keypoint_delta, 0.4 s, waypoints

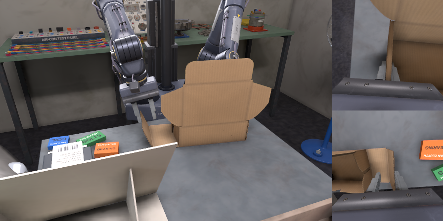R -66 412 731, 19 98 3, -97 19 -17, 37. L 240 473 804, 9 82 -57, -99 0 -16, 8. Base. Camera 495, 0 47 88, 100 1 0

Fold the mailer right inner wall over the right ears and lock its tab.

R416518485505490503579483516 L501507500506498497497499496 B500500500
